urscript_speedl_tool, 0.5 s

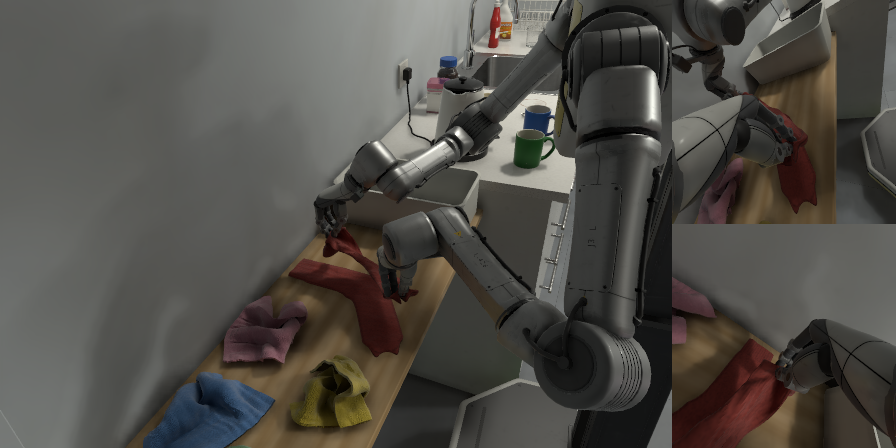R -50 706 1065, 0 100 0, -90 0 45, 0, tips 19 49 132, 23 62 136, 6 58 134, -11 55 131. L 91 705 832, 0 100 0, 15 0 -99, 0, tips 18 -49 132, 30 -59 136, 6 -58 136, -11 -52 132. Camera 818, -3 54 84, 100 6 0

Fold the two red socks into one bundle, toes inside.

speedl(in_tool([-0.034, 0.005, 0.027, 0.00, 0.00, 0.00]), a=5) # right
rq_move(255) # right
set_thumb([0.000, 0.000, 0.000]) # right
set_index([0.000, 0.000, 0.000]) # right
set_middle([0.000, 0.000, 0.000]) # right
set_ring([0.000, 0.000, 0.000]) # right
speedl(in_tool([0.013, -0.045, 0.030, 0.00, 0.00, 0.00]), a=5) # left
rq_move(255) # left
set_thumb([0.000, 0.000, 0.000]) # left
set_index([0.000, 0.000, 0.000]) # left
set_middle([0.000, 0.000, 0.000]) # left
set_ring([0.000, 0.000, 0.000]) # left
